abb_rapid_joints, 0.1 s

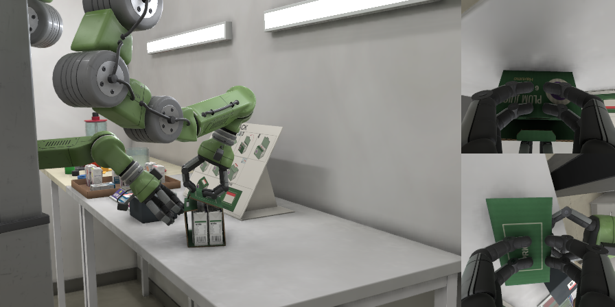R joints -10 -30 80 50 134 156 -11, 364 -63 116, -34 28 -90, -69 57 44, 18, tips 18 -16 129, 18 17 130, -18 18 131, -18 -16 130. L joints -46 -41 18 117 158 58 83, 327 -31 58, 53 -44 -72, 64 77 0, 12, tips 18 14 131, 18 -14 130, -18 -15 130, -18 15 131. Torso joints 814. Base. Camera -484 -1061 387, 69 71 -13, 72 -70 -2
T_ROB_R: MoveAbsJ [-9.8,-30.3,80.0,50.3,134.5,156.3,-11.0], vmax, fine, tool0;
T_ROB_R: g_MoveTo 17.7;
T_ROB_R: Set_thumb [18.3,-16.3,129.5];
T_ROB_R: Set_index [18.4,17.4,130.1];
T_ROB_R: Set_middle [-18.4,17.7,130.6];
T_ROB_R: Set_ring [-18.4,-15.8,129.5];
T_ROB_L: MoveAbsJ [-46.4,-41.5,18.3,116.8,158.4,58.4,83.2], vmax, fine, tool0;
T_ROB_L: g_MoveTo 12.4;
T_ROB_L: Set_thumb [18.5,14.2,130.7];
T_ROB_L: Set_index [18.4,-14.2,130.5];
T_ROB_L: Set_middle [-18.4,-14.8,130.5];
T_ROB_L: Set_ring [-18.4,14.7,130.7];
Set_torso [814.3];
Set_base [0.0,0.0,0.0];

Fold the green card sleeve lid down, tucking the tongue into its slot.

T_ROB_R: MoveAbsJ [-9.6,-29.9,79.7,50.0,134.6,156.2,-11.1], vmax, fine, tool0;
T_ROB_R: g_MoveTo 19.0;
T_ROB_R: Set_thumb [18.3,-17.1,130.7];
T_ROB_R: Set_index [18.4,17.3,130.2];
T_ROB_R: Set_middle [-18.4,17.6,130.7];
T_ROB_R: Set_ring [-18.4,-17.0,130.5];
T_ROB_L: MoveAbsJ [-46.3,-41.4,18.4,116.8,158.4,58.5,83.1], vmax, fine, tool0;
T_ROB_L: g_MoveTo 13.1;
T_ROB_L: Set_thumb [18.4,14.7,130.4];
T_ROB_L: Set_index [18.4,-14.7,130.3];
T_ROB_L: Set_middle [-18.4,-14.3,131.0];
T_ROB_L: Set_ring [-18.4,15.5,131.3];
Set_base [0.0,-0.1,0.0];
